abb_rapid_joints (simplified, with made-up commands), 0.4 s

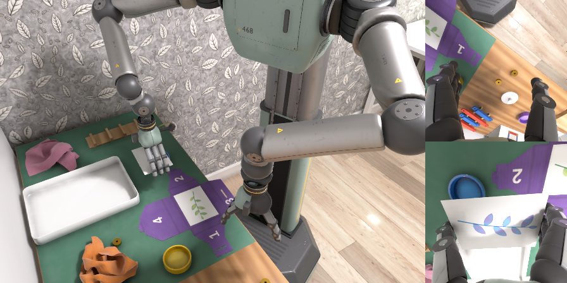R joints 68 61 -111 115 -56 -26 72, 350 -304 853, 0 0 -100, 41 91 0, 126, tips 0 -85 139, 23 84 140, 0 84 141, -23 84 141. L joints 78 38 -106 110 -70 -17 78, 431 166 918, 1 0 -100, -13 99 -1, 126, tips 0 76 145, 23 -74 147, 0 -74 147, -23 -74 147. Torso joints 881. Base. Camera 951 448 1705, -60 -48 -64, -60 80 -2
T_ROB_R: MoveAbsJ [67.8,60.9,-111.0,114.8,-55.8,-26.2,72.3], v10, fine, tool0;
T_ROB_R: g_MoveTo 126.1;
T_ROB_R: Set_thumb [0.0,-85.2,139.4];
T_ROB_R: Set_index [23.0,84.1,140.4];
T_ROB_R: Set_middle [0.0,83.7,141.2];
T_ROB_R: Set_ring [-23.0,83.9,141.1];
T_ROB_L: MoveAbsJ [77.9,37.7,-106.4,109.7,-69.9,-17.5,77.9], v10, fine, tool0;
T_ROB_L: g_MoveTo 126.1;
T_ROB_L: Set_thumb [0.0,75.7,144.9];
T_ROB_L: Set_index [23.0,-74.1,146.5];
T_ROB_L: Set_middle [0.0,-74.1,146.5];
T_ROB_L: Set_ring [-23.0,-74.1,146.5];
Set_torso [880.8];
Set_base [0.0,0.0,0.0];

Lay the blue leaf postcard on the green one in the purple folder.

T_ROB_R: MoveAbsJ [66.9,44.7,-108.5,113.7,-63.2,-28.9,89.8], v300, fine, tool0;
T_ROB_R: Set_thumb [0.0,-83.0,140.6];
T_ROB_R: Set_index [23.0,84.0,140.4];
T_ROB_R: Set_middle [0.0,81.7,142.4];
T_ROB_R: Set_ring [-23.0,83.4,140.8];
T_ROB_L: MoveAbsJ [78.0,37.8,-106.4,109.8,-69.9,-17.5,78.0], v10, fine, tool0;
Set_base [-0.1,0.0,0.0];
